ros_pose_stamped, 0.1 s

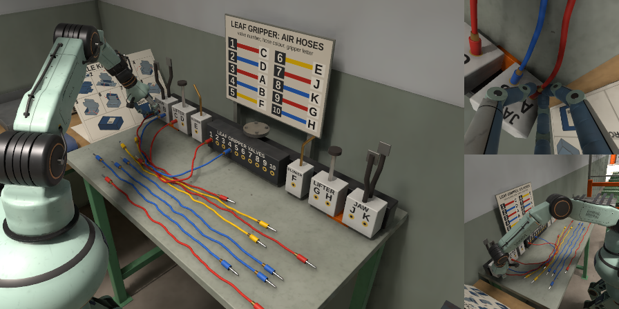R 553 411 55, 44 -17 -88, -5 98 -21, 5, tips 0 -17 145, 8 4 146, -2 5 143. Base. Camera -196 -812 752, 59 60 -54, 71 -70 0
pose: {position: {x: 0.5526, y: 0.4109, z: 0.0547}, orientation: {x: -0.048, y: 0.969, z: -0.098, w: 0.222}}
gripper: {position: 0.0049}
thumb: {thumb_x: 0.0000, thumb_y: -0.0172, thumb_z: 0.1451}
index: {index_x: 0.0078, index_y: 0.0038, index_z: 0.1456}
middle: {middle_x: -0.0022, middle_y: 0.0050, middle_z: 0.1435}
base: {forward: 0.0000, left: 0.0000, turn_left: 0.000}

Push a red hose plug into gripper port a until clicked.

pose: {position: {x: 0.5537, y: 0.4106, z: 0.0547}, orientation: {x: -0.051, y: 0.968, z: -0.096, w: 0.227}}
gripper: {position: 0.0315}
thumb: {thumb_x: 0.0000, thumb_y: 0.0106, thumb_z: 0.1279}
index: {index_x: -0.0270, index_y: -0.0154, index_z: 0.1130}
middle: {middle_x: 0.0258, middle_y: -0.0146, middle_z: 0.1137}
base: {forward: 0.0002, left: 0.0000, turn_left: -0.001}
